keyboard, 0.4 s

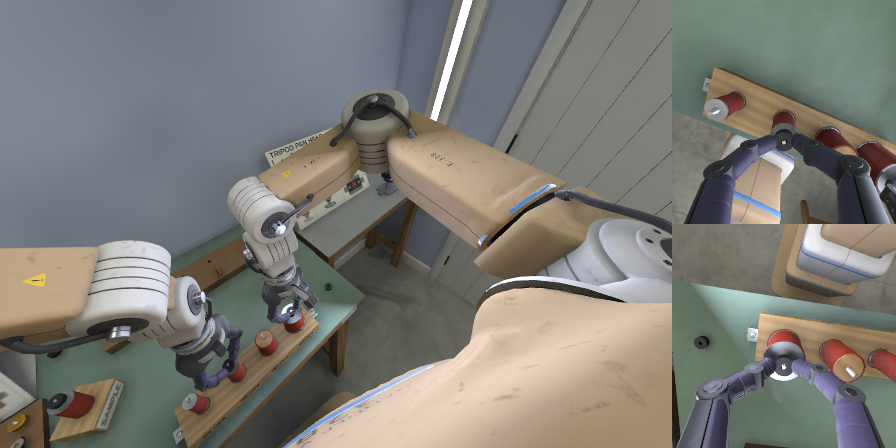R -104 505 242, 0 100 0, -62 0 -78, 15, tips 0 -16 145, 0 16 146. L -214 507 132, 0 100 0, 33 0 95, 15, tips 0 16 146, 0 -15 146. Base. Camera 610, 0 69 73, 100 0 0

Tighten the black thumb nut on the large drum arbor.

R> a1 s1 e47 x15 L> x14
